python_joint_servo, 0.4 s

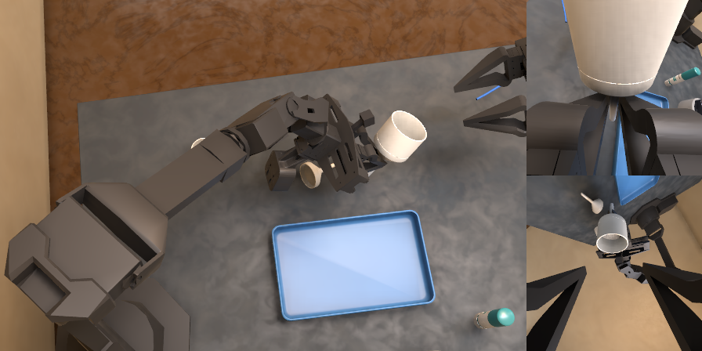R joints 39 15 93 76 54 -71, 361 -16 235, -11 92 -37, -91 5 41, 66. L joints 41 9 112 57 46 114, 316 84 123, -9 -72 -69, -92 -20 33, 8. Camera 44 253 909, 31 0 -95, 0 -100 0
right.servo_j([0.687, 0.257, 1.629, 1.325, 0.945, -1.239])
right.gripper.move(0.066)
left.servo_j([0.717, 0.154, 1.948, 1.000, 0.796, 1.986])
left.gripper.move(0.008)

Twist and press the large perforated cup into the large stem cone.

right.servo_j([0.671, 0.213, 1.689, 1.340, 0.956, -1.266])
left.servo_j([0.820, 0.099, 1.917, 0.616, 0.862, 2.313])
left.gripper.move(0.000)
